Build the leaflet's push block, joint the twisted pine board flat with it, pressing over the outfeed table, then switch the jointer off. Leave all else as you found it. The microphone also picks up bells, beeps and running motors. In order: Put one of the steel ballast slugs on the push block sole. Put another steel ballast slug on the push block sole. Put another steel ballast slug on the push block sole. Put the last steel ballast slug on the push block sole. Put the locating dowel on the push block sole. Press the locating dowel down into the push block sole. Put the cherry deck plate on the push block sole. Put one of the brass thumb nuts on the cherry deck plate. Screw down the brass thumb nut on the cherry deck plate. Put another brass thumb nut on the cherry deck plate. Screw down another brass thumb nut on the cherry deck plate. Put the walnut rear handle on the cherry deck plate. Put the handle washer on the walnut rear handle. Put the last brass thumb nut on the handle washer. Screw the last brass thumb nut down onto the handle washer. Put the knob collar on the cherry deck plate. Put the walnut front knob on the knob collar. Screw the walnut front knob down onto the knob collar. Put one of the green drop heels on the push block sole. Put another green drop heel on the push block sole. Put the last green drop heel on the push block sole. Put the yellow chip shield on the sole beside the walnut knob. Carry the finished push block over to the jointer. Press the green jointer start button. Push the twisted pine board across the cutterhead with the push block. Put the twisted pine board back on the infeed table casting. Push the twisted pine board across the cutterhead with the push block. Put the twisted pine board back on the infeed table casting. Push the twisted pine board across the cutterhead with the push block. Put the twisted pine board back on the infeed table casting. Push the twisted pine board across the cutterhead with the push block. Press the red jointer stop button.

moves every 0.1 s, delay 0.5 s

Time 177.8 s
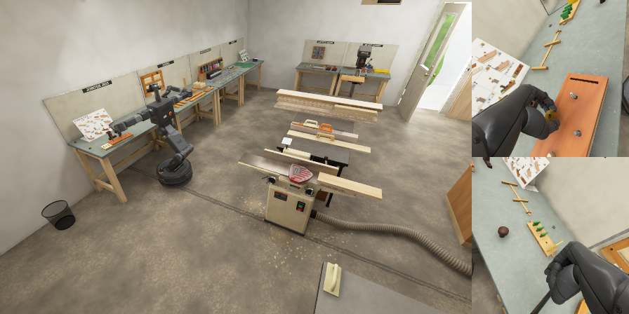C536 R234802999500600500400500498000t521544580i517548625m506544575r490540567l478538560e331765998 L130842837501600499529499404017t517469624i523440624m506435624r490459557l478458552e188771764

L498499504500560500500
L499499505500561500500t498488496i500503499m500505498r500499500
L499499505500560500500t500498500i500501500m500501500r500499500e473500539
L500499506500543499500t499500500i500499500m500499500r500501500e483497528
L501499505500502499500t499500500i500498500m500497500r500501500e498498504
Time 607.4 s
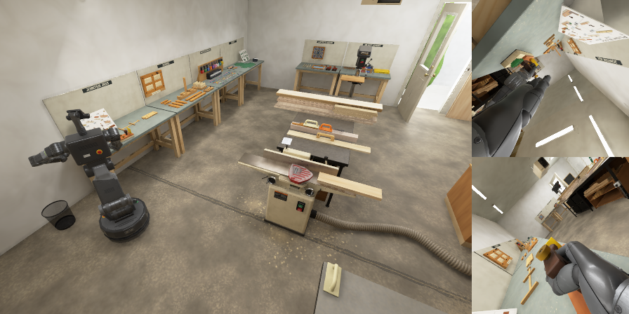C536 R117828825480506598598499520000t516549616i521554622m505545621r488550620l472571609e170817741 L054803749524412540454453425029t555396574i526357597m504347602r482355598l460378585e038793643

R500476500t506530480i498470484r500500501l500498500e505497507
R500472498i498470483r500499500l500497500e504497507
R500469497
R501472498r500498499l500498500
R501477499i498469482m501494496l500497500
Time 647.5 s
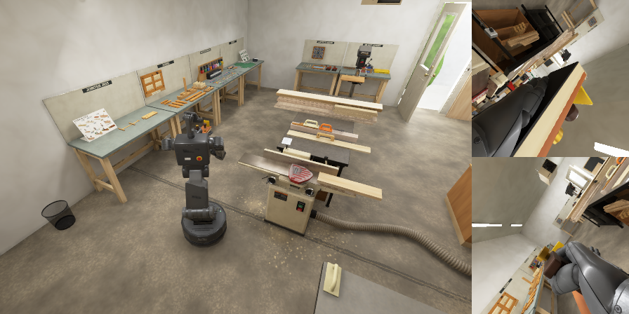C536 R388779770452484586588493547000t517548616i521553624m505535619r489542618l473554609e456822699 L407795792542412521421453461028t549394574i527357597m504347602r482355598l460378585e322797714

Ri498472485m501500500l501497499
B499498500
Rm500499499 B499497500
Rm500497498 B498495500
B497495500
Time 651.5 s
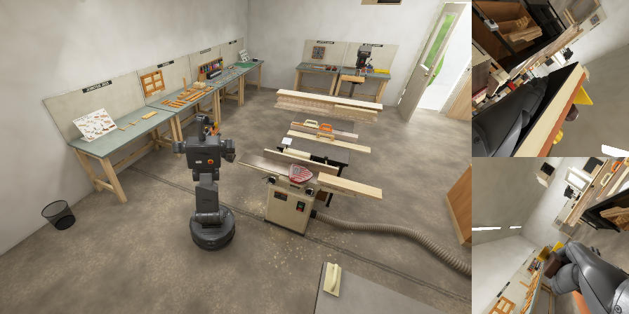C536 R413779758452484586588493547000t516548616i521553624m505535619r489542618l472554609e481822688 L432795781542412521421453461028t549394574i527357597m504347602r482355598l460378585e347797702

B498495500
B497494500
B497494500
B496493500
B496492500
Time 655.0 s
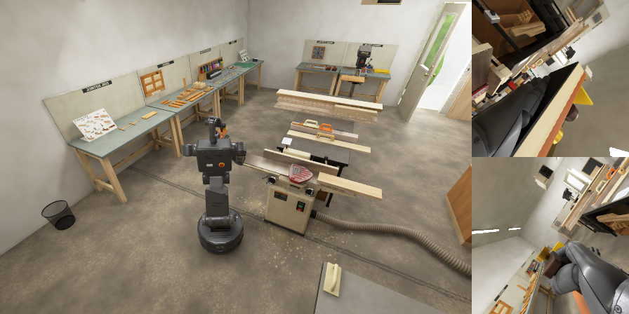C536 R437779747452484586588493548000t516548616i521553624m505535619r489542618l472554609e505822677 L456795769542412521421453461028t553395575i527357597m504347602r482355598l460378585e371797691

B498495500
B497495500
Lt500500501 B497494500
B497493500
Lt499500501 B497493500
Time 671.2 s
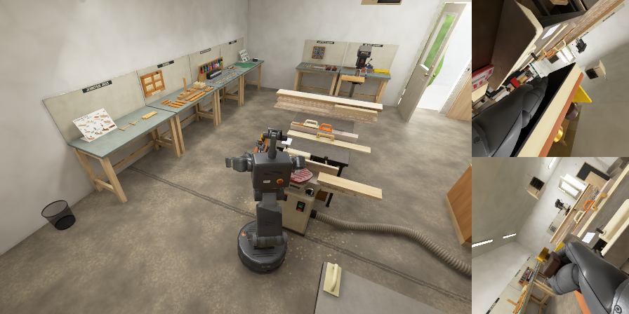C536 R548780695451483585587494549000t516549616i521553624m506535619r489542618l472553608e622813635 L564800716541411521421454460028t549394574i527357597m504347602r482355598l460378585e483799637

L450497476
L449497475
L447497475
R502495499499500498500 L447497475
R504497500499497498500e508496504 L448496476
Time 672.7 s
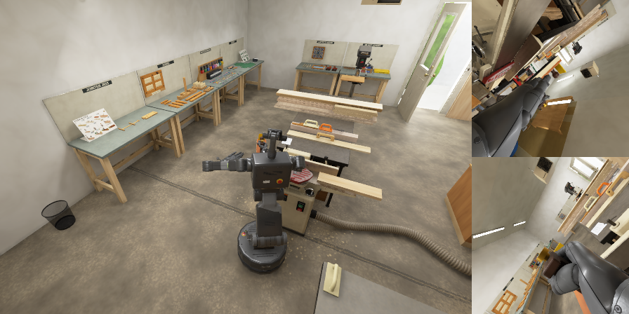C536 R553784698433483572574493567000t517549616i521553624m505535618r489542618l472555609e638811634 L492797688540412524421453460029t555396574i527357597m504347602r482355598l460378585e436783604

R513506508499486498500e524484496 L481489518486493489500
R513506508499486498500e520486496 L481491516486494488500
R512508509499486497500e515491495 L481492514486495488500
R509512508500485497500e508498494 L481493513485495487500
R506517506500486498500e502502495 L482494511486495487500
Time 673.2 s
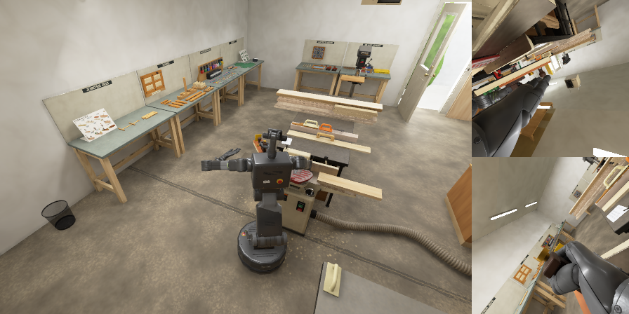C536 R558789702415484550551492586000t517549616i521553624m505535618r489542618l472555609e656804631 L482792701522416549419456461029t555396574i527357597m504347602r482355598l460378585e434780602

R504521505500487498500e500498502 L484495509487496488500
R504521506500488498500e500487512 L486496507488497488500
R504521507501488497500 L487497506489497487500
R504520507501487498500 L487497505488497487500
R504520506501486498500 L487497505488497486500
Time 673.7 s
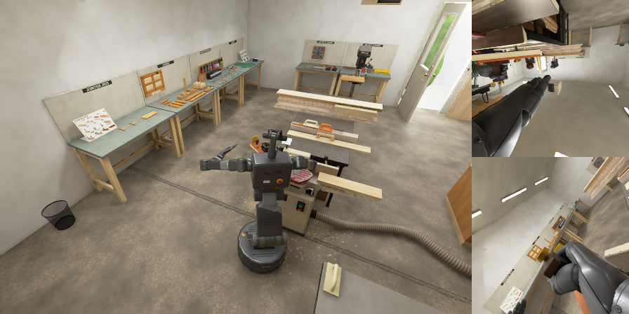C536 R562796705404486523525492597000t516549616i521553624m505535618r489542618l472555609e665801627 L471789710499429570414464463029t555396574i527357597m504347602r482355598l460378585e432776600

R503521505501485498500 L488497503487497486500
R502521505501488497500 L490498501487498485500
R502522506501492497500 L491498500488498485500
R502521505501496496500 L493499500488498485500
R502518504501500495500 L494499499488499485500
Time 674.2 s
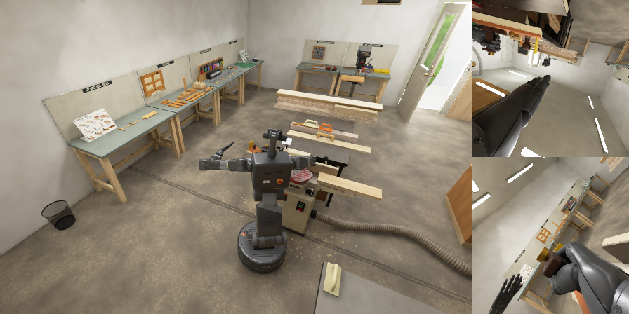C536 R563810707401486499500493600000t516549616i521553624m505535618r489542618l472555609e664794633 L463789715481448583410476465029t555396574i527357597m504347602r482355598l460378585e430773598

R501513502501502494500 L496499498488499484500
R500511500500502492500 L497499496488499484500
R499509499500502492500 L499499495489500484500
R499509499500502492500 L500499495489500484500
R499512499500501491500 L501500494489500484500
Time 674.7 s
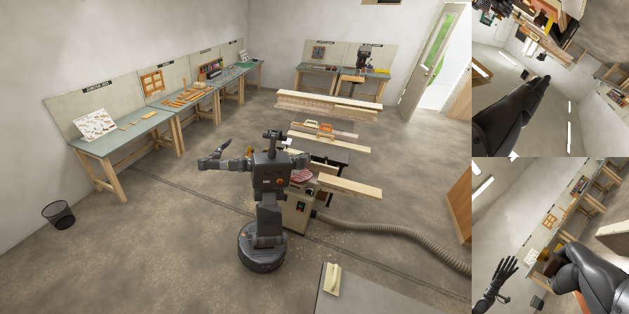C536 R564825709402489481482494598000t516549616i521553624m505535618r489542618l472555609e654791642 L457791717468475591407492465029t555396574i527357597m504347602r482355598l460378585e429770594

R498514499499500491500 L503500494488500484500
R496513499499500492500 L504500493488501484500
R496512499498500493500t505529482i497474486l500497499 L505499492489501484500
R497512499498500495500t502515493i499487495m500499500l500498499 L506498491489501484500
Rt500499500i499500500m500501500l500499500 L508498491489502484500
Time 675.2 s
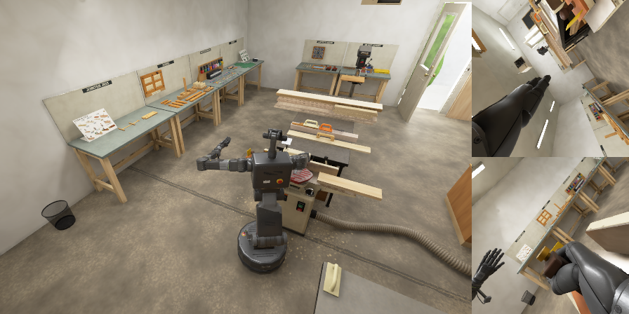C536 R564832709402498483483497598000t517549616i521553624m505535618r489542618l472555609e652792642 L456792716464504593407511464029t555396574i527357597m504347602r482355598l460378585e428767591

Ri499501500r500501500l499501500 L509497491489502484500
Rt499499500i499502500m500502500r500502500l499501500 L510498489489502483500
Rt499499500i500502500m500503501r500503500l499502500 L511495488489502483500
Rt499496502i500503500m499507502r500506501l499504500 L513495486489503484500
Rt498482506i500511500m499525506r499516502l499508500 L513493486489503484500
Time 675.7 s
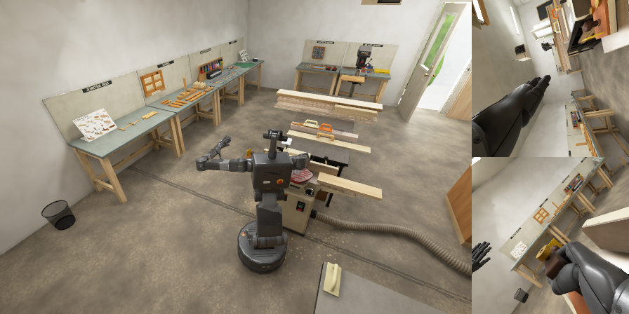C536 R564837709401504484484497599000t517548616i523553624m505535619r489543618l473556609e651793642 L458793712470532590412528461029t555396574i527357597m504347602r482355598l460378585e427764588

Rt497469508i500516500m499536507r499520503l499516500 L514492485489503484500
Rt497460506i500519501m499534506r499521502l500517500 L516491484489504484500
Rt500459500i499518501m500523502r500520502l499519500 L516491483489504485500
Rt502466496i499518500m500520500r500522501l501515500 L517490481489504484500
Rt505477495i500513500m500515500r500517501l501511499 L518489481489504484500
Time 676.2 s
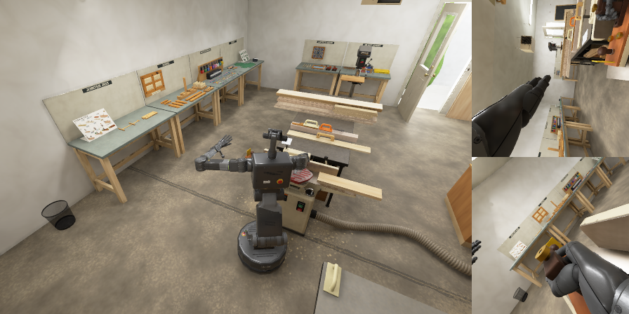C536 R564838709401505484483498599000t517544617i522557625m505538618r489548618l473561609e651793642 L464793706487556582421544457029t555396574i527357597m504347602r482355598l460378585e426762585

Rt502489497m500510500r499513500 L518487480489505485500
Rt502498499i500503500l500504499 L519486480489506485500
R499499499t503503501r500504499 L519485478488506485500
Rt505507502 L519484477488506485500
Rt505508502 L517485479490505487500
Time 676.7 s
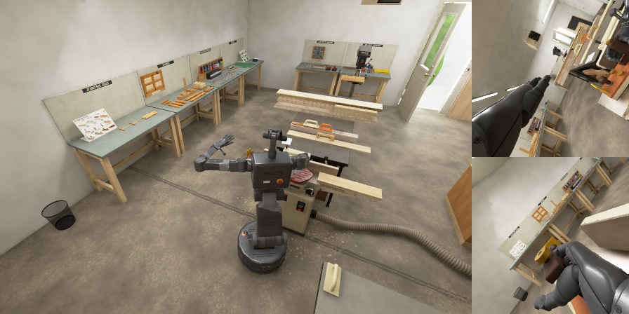C536 R563838709402505483483499599081t515488622i521586626m504584625r488581622l472588609e650793642 L473790697509572569432555452029t555396574i527357597m504347602r482355598l460378585e425759581

Rt503509502 L514488483492504489500
Rt501508502 L509492489495503493500
Rt500507501
R505497500t498506501
R512495502t498504500 L501499499500500500500
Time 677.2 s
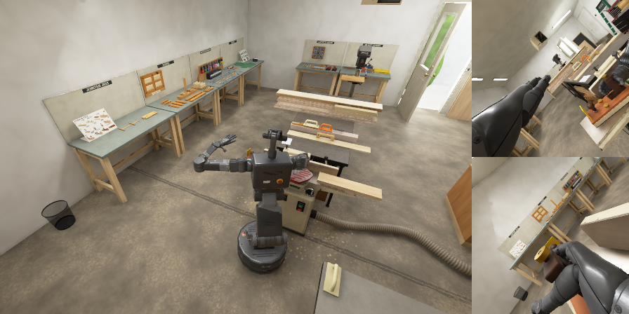C536 R563838709402505483483499599088t518487621i521591626m504590625r488591621l473592608e650793642 L483783686535578552442561446029t555396574i527357597m504347602r482355598l460378585e425757577

R522493504
R531491506t500501500
R536492506t500500501
R538493506t499499501m500501500
R536486505t499493501i500506500m500507500r500506500l500506498
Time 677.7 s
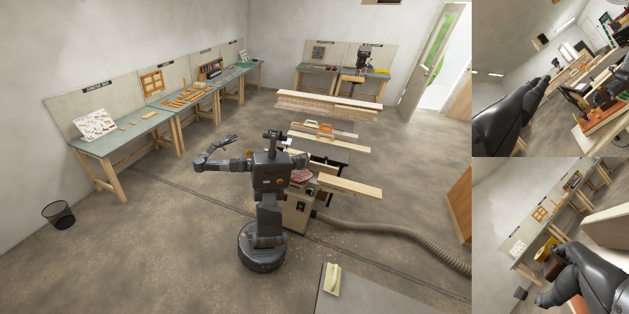C536 R564838709402505483483499599077t517499623i521591626m504590625r488591621l473592608e650793642 L486781683543578545445562444029t555396574i527357597m504347602r482355598l460378585e424757576

R533474505t499488499i500512500m500512500r500512500l500508496e520476498 L501498499
R528461504m500514500r500514500l500509496
R525452503i500508499l499508496
R524450502500501500500i500504499
R526452501500503500500
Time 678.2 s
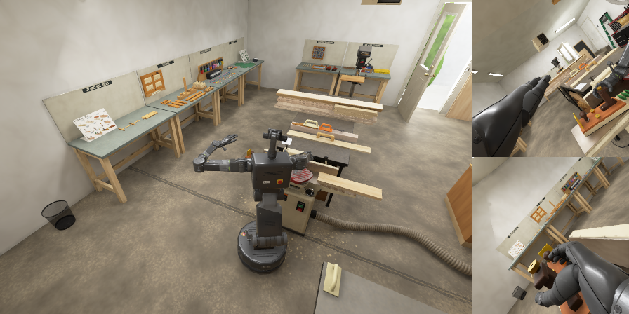C536 R579834712402507483483500599077t516499624i521591626m504591625r488592621l473592608e657788641 L486781682543578545445562444029t555396574i527357597m504347602r482355598l460378585e424757576

R520465499500503500500
R511483498
hold
hold
R500499500
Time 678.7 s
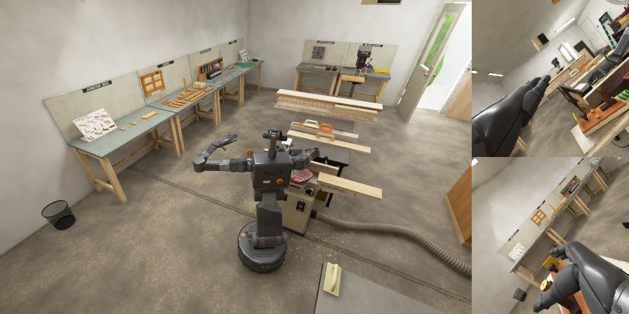C536 R593814714401507484484500599096t515488623i521606624m504606625r488606621l472604603e669773639 L486781682543578545445562444029t555396574i527357597m504347602r482355598l460378585e424756576

hold
hold
R500498499 L500499498
hold
hold
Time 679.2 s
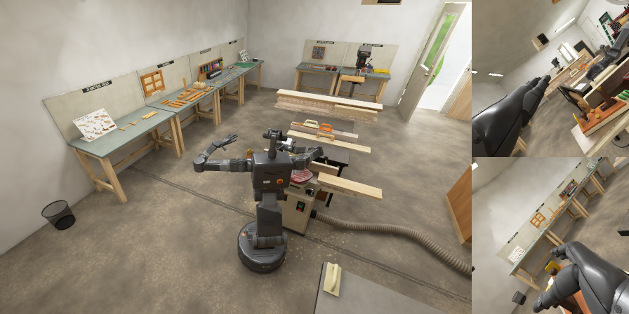C536 R597808714401507486486500599096t515488623i521604625m504606625r488606621l472604602e675768635 L486781682543578545445562444029t555396574i527357597m504347602r482355598l460378585e424756576

hold
R513494494501508501500 L501500500
R527488489501516501500 L501501501499500499500
R536484484501520501500
R536483483501520501500 L502499498
R534484483501521501500
R533484484501521501500e523503456
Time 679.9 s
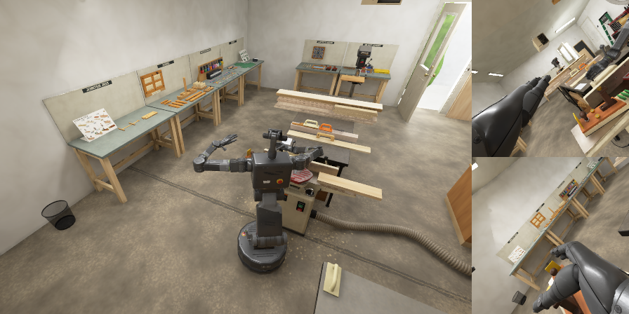C536 R596807714401507486486500599096t515488623i521604625m504606625r488606621l472604602e674768635 L486781682543578545445562444029t555396574i527357597m504347602r482355598l460378585e424756576

R533484484501520501500e519497460
R532484485501520501500
R532484485501520501500
R532485486501520501500
R532485487500520501500
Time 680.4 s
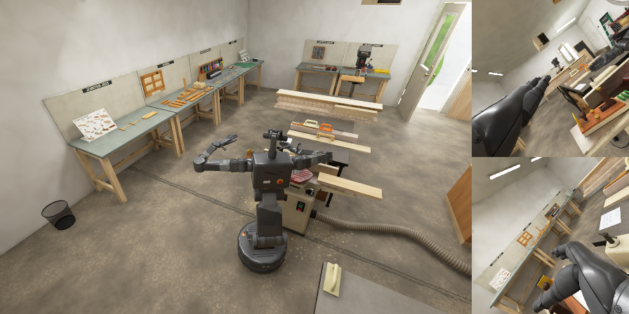C536 R612800708402505518518499598096t515488623i521604625m504606625r488606621l472604602e689770615 L486781682543578545446562444029t555396574i527357597m504347602r482355598l460378585e425757577

R531486487500520501500
R531486486500521501500
R531486486501521501500
R531485486501521501500
R531484487501520501500
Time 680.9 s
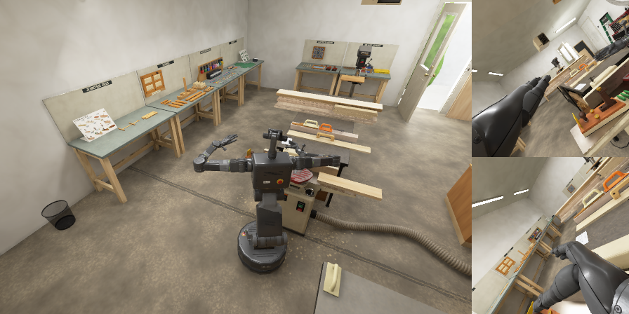C536 R628792701414503551551498586096t515488623i521604625m504606625r488606621l472604602e697765597 L486781682543578545446562444029t555396574i527357597m504347602r482355598l460378585e424757577

R531484487501520502500
R530485487501520502500
R525487490500517501500
R518490493500512500500
R510494497501507500500
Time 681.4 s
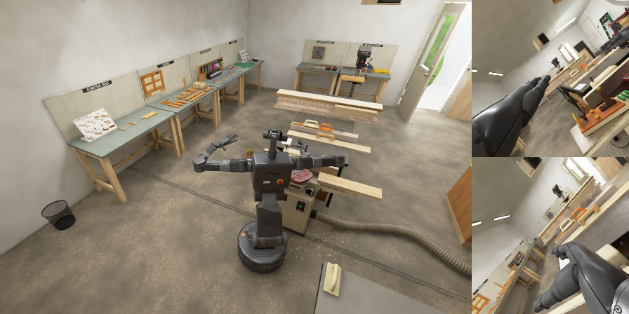C536 R645785695438502578578498562096t515488623i521604625m504606625r488606621l472604602e699759587 L486781682543578545446562444029t555396574i527357597m504347602r482355598l460378585e424757577

hold
hold
hold
hold
hold
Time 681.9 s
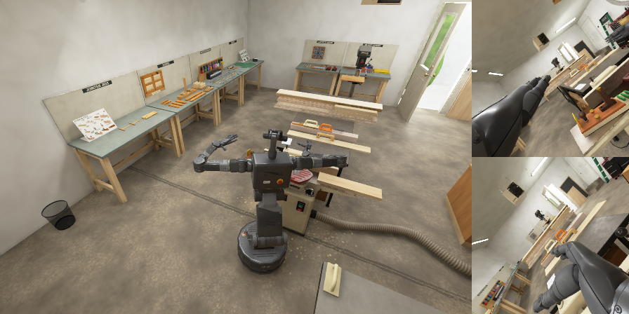C536 R659779689464501593593499536096t515488623i521604625m504606625r488606621l472604602e700755582 L486781682543578545446562444029t555396574i527357597m504347602r482355598l460378585e425757577

hold
R499501501 L499501502
hold
hold
R500499501
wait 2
R500501501 L500501500
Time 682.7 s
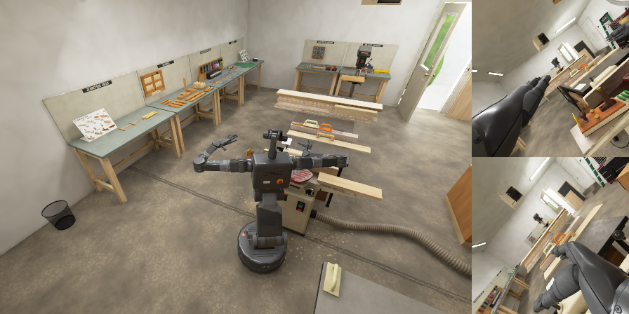C536 R660778689467500594594499533096t515488623i521604625m504606625r488606621l472604602e700755582 L486781682543578545446562444029t555396574i527357597m504347602r482355598l460378585e425757577

R500506501e500506500 L500506500e500508500
R500514501e500513500 L500513501e500516501
R500521500499500500500e500519500 L500521501e500523501
R500525500e500521501 L500525501e500525501
R500531501e500524504 L500531500e500526501
R500528501e500523503 L500528501e500525501
R500525501e500522502 L500525501e500524501
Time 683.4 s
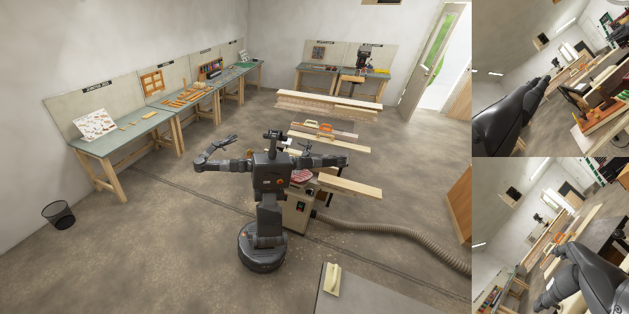C536 R660779690467500594594499533096t515488623i521604625m504606625r488606621l472604602e700756583 L486782683543578545446562444029t555396574i527357597m504347602r482355598l460378585e425758577

R500524501e500522502 L500524501499500500500e500523501
R499524501e500521502 L499524501e500522501
R500521501e500519502 L500522501e500521501
R500522501e500517502 L500522501e500520500
R500522501e500517502 L500522500e500519500
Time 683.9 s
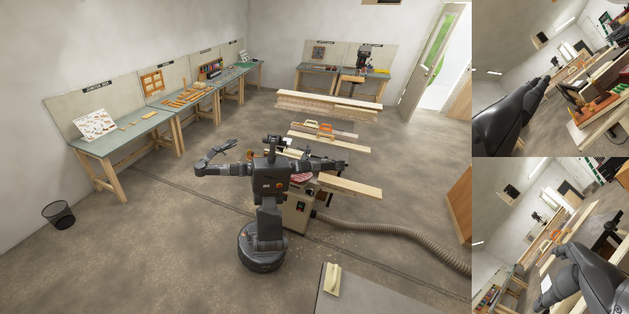C536 R660793690467501594594500533096t515488623i521604625m504606625r488606621l472604602e700767584 L486796683543578545446562444029t555396574i527357597m504347602r482355598l460378585e424770577

R500522500e500516503 L500521501e500518500
R500519500e499515502 L500519500e500517500
R500516500e499512502 L500516500e500515500
R500510500e499508501 L500511500501500500500e500512499
R500503500e499501500 L500503500e501504499
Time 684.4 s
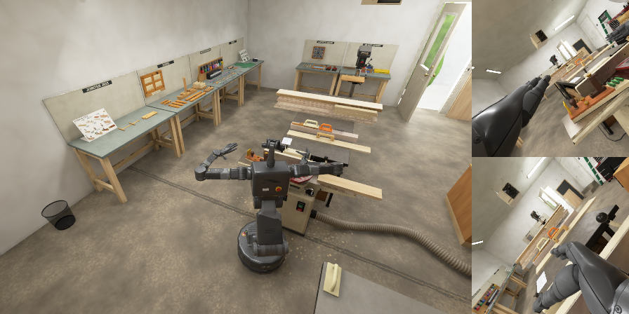C536 R660805690467501594594499533096t515488623i521604625m504606625r488606621l472604602e700777585 L486808683543579544446562443029t555396574i527357597m504347602r482355598l460378585e424781578

hold
hold
R500501500
hold
Lr500498498
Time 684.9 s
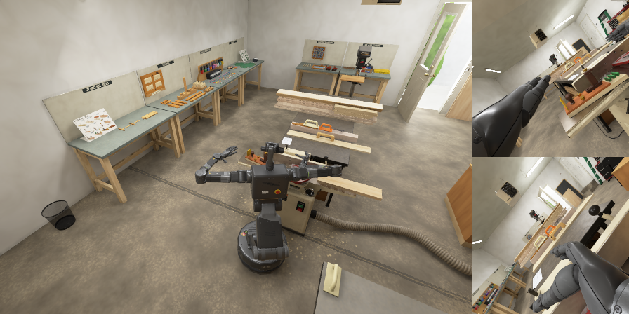C536 R660813690467500594594499533096t515488623i521604625m504606625r488606621l472604602e699784586 L486817683543579544446562443029t555396574i527357597m504347602r482355598l460378585e424789577

Lt504503502i500502503m500500501
Lt520522513i498511511m500507507r500501500
Lt521551532i496519518m500520516r502510510l502503504
Lt497578544i495527521m500535520r504526519l505506508
Lt452591538i496526516m500534515r504530518l509512513
Lt445569520i498519510m500524508r503523512l509513512
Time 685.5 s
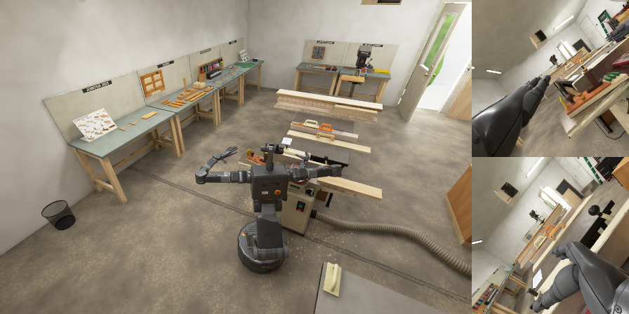C536 R660814689467500594594499533096t515488623i521604625m504606625r488606621l472604602e699783586 L486817683543578545446562444029t555396574i527357597m504347602r482355597l460378585e424789577

Lt456541503m500514503r502513505l506509507
Lr501507502l502504503
Lt491506498l501503502
hold
hold
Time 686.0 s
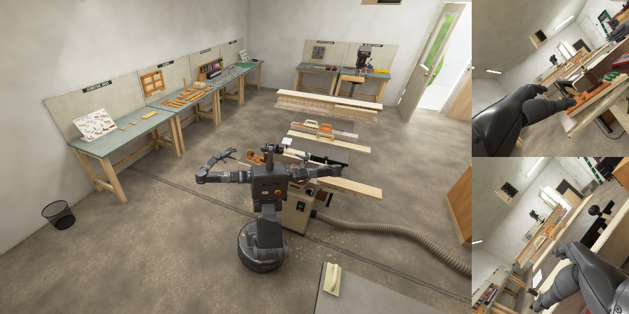C536 R660814689467500594594499533096t515488623i521604625m504606625r488606621l472604602e699783586 L486817683543578545446562444074t561472620i522384620m504380622r486379617l466384593e424789577

hold
hold
L499500500
Le499504500
hold
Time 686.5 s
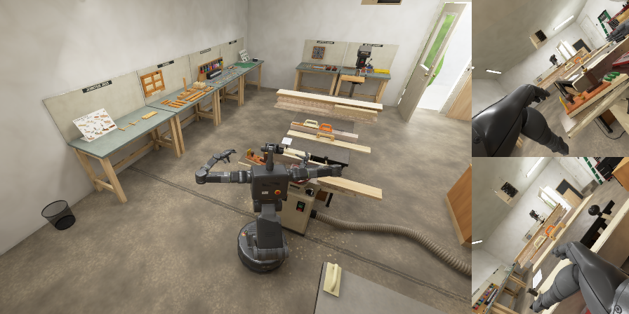C536 R660814689467500594594499533096t515488623i521604625m504606625r488606621l472604602e699783586 L486817683543578545446562444096t516512623i521394624m504394625r488393622l472397603e424789577

hold
L500498501
hold
hold
hold
Rt505503501i500504499m500501500
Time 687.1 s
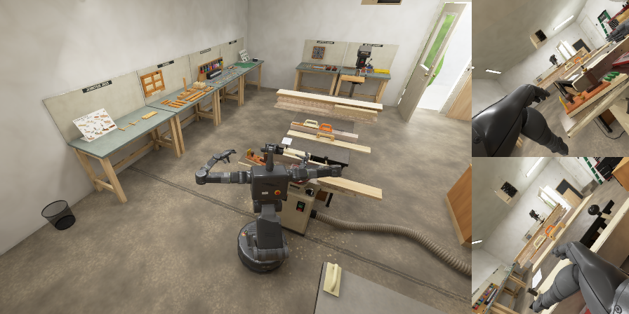C536 R660814689467501594594500533096t515488623i521604625m504606625r488606621l472604602e699784586 L486817683543578545446562444096t515512623i521394624m504394625r488393622l472398603e424790577

Rt532521502i502514494m500509499r500503499l500501500 L501500500
Rt556552490i503524487m500522494r498512496l498504497
Rt554579470i504529480m501536485r496527486l494507495
Rt518589454i504525479m501532483r496528484l491514488
Rt485569460i503516484m501523484r497525481l490516485
Ri502508491m500511490l493511489
Rt486513492i501500499m500504496
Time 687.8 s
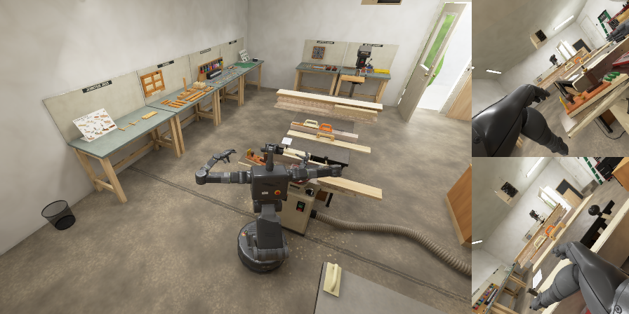C536 R660814689467500594594499533096t524493625i521609623m504608625r488607621l472604602e699784586 L486817683543578545446562444096t515512623i521394624m504394625r488393622l472398603e424790577

Rt494499504i501497503m500481513r500492507l499502498
Rt494489513i502485512m500424520r503445523l502479512
Rt487482517i502478515m501394484r506402500l511437507
Rt479481513i502481512m501415448r506409456l516421475
Rt482489506i501490505m501462446r505449442l512445452
